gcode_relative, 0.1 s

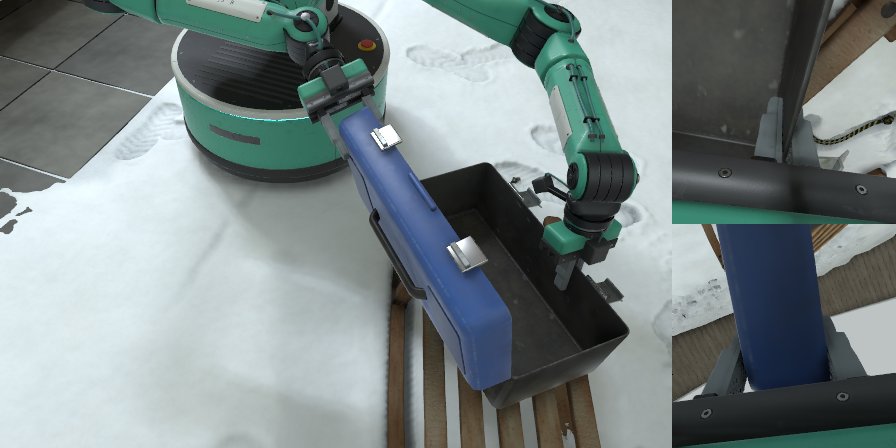R 557 424 519, 62 71 -34, -66 71 26, 55. L 531 782 314, 15 8 -99, -68 73 -4, 4. Camera 1179 626 1076, -61 -24 -75, -37 93 1

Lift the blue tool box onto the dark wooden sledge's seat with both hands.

T1 G91 G1 X0.2 Y0.3 Z-0.8 A0.0 B0.0 C0.0 S44.9
T2 G91 G1 X0.2 Y0.2 Z-1.4 A-0.1 B0.1 C-0.2 S0.0
